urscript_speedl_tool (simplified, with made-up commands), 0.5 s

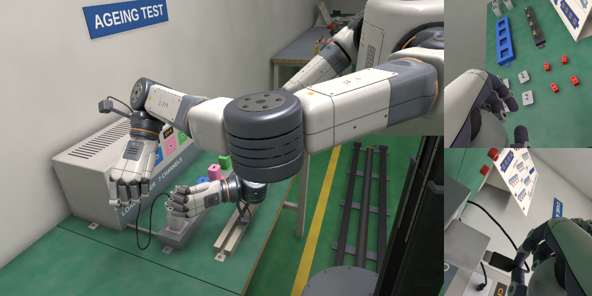R -171 474 606, -90 4 43, -43 -8 -90, 0, tips 16 38 107, 20 52 108, 7 45 63, -10 43 56, -22 42 51. L -221 393 501, -12 99 3, 24 0 97, 10, tips 18 -29 106, 18 -65 108, 6 -43 74, -10 -41 66, -22 -39 59. Base. Camera 608, -3 49 87, 100 7 0

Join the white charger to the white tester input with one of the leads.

right: speedl(in_tool([0.026, -0.008, 0.002, 0.00, 0.03, -0.02]), a=5)
right: rq_move(255)
right: set_thumb([0.000, 0.000, 0.000])
right: set_index([0.000, 0.000, 0.000])
right: set_middle([0.000, 0.000, 0.000])
right: set_ring([0.000, 0.000, 0.000])
right: set_little([0.000, 0.000, 0.000])
left: speedl(in_tool([0.000, 0.000, 0.000, 0.00, 0.00, 0.00]), a=5)
left: rq_move(228)
left: set_thumb([0.000, 0.000, 0.000])
left: set_index([0.000, 0.000, 0.000])
left: set_middle([0.000, 0.000, 0.000])
left: set_ring([0.000, 0.000, 0.000])
left: set_little([0.000, 0.000, 0.000])
set_base([0.000, 0.000, 0.000])
